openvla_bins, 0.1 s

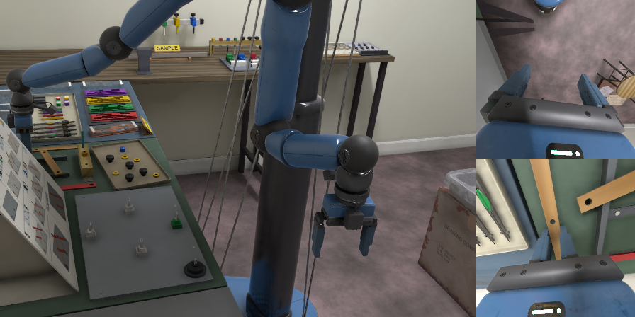R -669 -33 1712, -7 89 45, 32 45 -83, 20. L 215 190 1138, -7 89 45, 99 0 16, 94. Base. Camera 1604, 7 -89 -45

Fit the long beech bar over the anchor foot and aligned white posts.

128 126 127 128 128 128 40 128 128 128 128 128 128 255 128 128 128
